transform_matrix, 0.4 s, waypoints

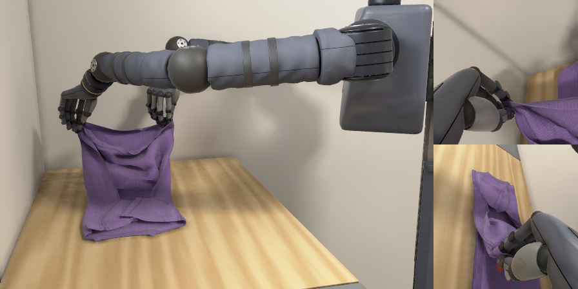R 605 14 969, 6 4 -100, -10 99 3, 0, tips 14 40 123, 21 48 125, 4 48 125, -13 47 122, -28 49 109. L 802 148 969, 29 3 -96, -85 47 -24, 0, tips 15 -45 124, 20 -59 126, 3 -46 125, -12 -47 122, -28 -49 109. Base. Camera -29 1234 1226, 36 -90 -23, -93 -37 -2
right matrix: -0.994 -0.098 0.057 0.605 -0.096 0.995 0.036 0.014 -0.060 0.030 -0.998 0.969; gripper: 0.000; thumb: 0.014 0.040 0.123; index: 0.021 0.048 0.125; middle: 0.004 0.048 0.125; ring: -0.013 0.047 0.122; little: -0.028 0.049 0.109
left matrix: -0.443 -0.849 0.287 0.802 -0.883 0.469 0.025 0.148 -0.156 -0.242 -0.958 0.969; gripper: 0.000; thumb: 0.015 -0.045 0.124; index: 0.020 -0.059 0.126; middle: 0.003 -0.046 0.125; ring: -0.012 -0.047 0.122; little: -0.028 -0.049 0.109
base: 0.000 0.000 0.000

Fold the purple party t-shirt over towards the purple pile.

right matrix: -0.994 -0.090 0.057 0.604 -0.088 0.996 0.035 0.014 -0.060 0.030 -0.998 0.967; thumb: 0.019 0.069 0.108; index: 0.019 0.031 0.116; middle: 0.004 0.041 0.120; little: -0.028 0.050 0.109
left matrix: -0.443 -0.850 0.287 0.802 -0.883 0.469 0.026 0.148 -0.156 -0.242 -0.958 0.968; thumb: 0.020 -0.075 0.108; index: 0.020 -0.040 0.118; middle: 0.005 -0.038 0.121; little: -0.028 -0.050 0.109
base: 0.000 0.000 -0.001
